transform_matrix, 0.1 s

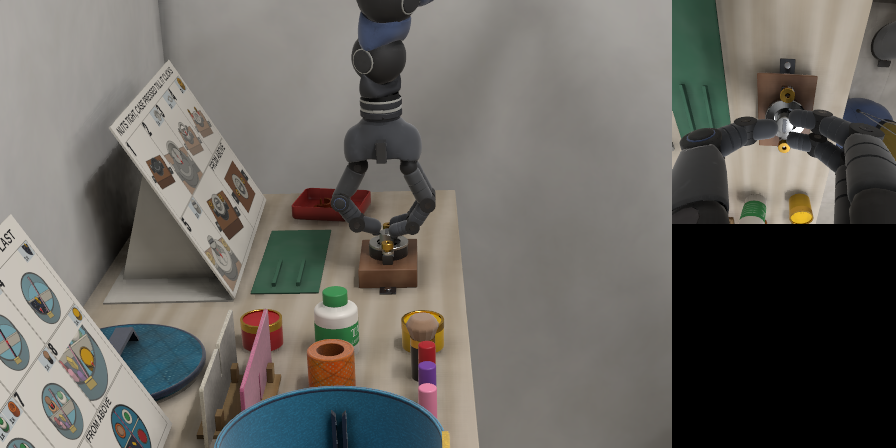R 725 -323 865, -1 0 -100, -99 -10 1, 11, tips 0 -19 159, 15 15 160, -15 14 160. Base. Camera 496 1182 1459, 19 -92 -36, -98 -18 -5
matrix: 0.102 -0.995 -0.009 0.725 -0.995 -0.102 0.001 -0.323 -0.002 0.009 -1.000 0.865; gripper: 0.011; thumb: 0.000 -0.019 0.159; index: 0.015 0.015 0.160; middle: -0.015 0.014 0.160
base: 0.000 0.000 0.000

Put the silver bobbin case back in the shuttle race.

matrix: 0.102 -0.995 -0.009 0.724 -0.995 -0.102 0.002 -0.324 -0.003 0.009 -1.000 0.859; gripper: 0.000; thumb: 0.000 -0.013 0.156; index: 0.015 0.010 0.158; middle: -0.015 0.010 0.158
base: 0.000 0.000 -0.001
